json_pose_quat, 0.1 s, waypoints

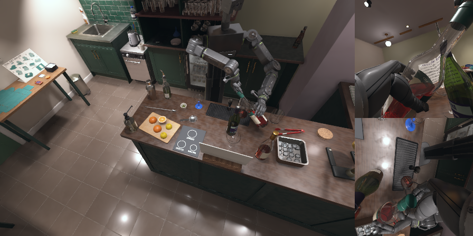R 594 32 316, 58 56 -60, -67 -9 -73, 22, tips 12 21 105, 20 59 105, 4 52 104, -8 34 48, -18 34 44. L 701 120 207, 55 -59 -59, -73 0 -68, 70, tips 13 5 104, 17 -83 106, 4 -74 107, -12 -75 104, -23 -79 90. Base. Camera 1430 -316 1141, -61 -8 -79, 0 99 -10
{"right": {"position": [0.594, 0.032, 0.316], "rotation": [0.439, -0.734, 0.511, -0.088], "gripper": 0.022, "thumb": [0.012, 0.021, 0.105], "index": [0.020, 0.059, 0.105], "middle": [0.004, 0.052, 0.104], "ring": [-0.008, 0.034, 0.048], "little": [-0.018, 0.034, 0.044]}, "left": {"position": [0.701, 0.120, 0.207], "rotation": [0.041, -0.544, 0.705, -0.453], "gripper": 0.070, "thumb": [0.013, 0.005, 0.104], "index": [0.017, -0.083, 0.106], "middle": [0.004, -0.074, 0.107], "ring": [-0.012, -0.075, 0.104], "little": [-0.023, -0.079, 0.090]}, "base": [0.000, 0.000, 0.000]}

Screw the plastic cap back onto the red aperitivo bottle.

{"right": {"position": [0.593, 0.030, 0.316], "rotation": [0.441, -0.733, 0.510, -0.088], "gripper": 0.007, "thumb": [0.014, 0.036, 0.101], "index": [0.019, 0.050, 0.103], "middle": [0.005, 0.048, 0.103]}, "left": {"position": [0.700, 0.120, 0.209], "rotation": [0.038, -0.546, 0.704, -0.453], "gripper": 0.055, "thumb": [0.016, -0.054, 0.094], "index": [0.017, -0.056, 0.107], "middle": [0.003, -0.056, 0.103], "ring": [-0.012, -0.070, 0.104]}}
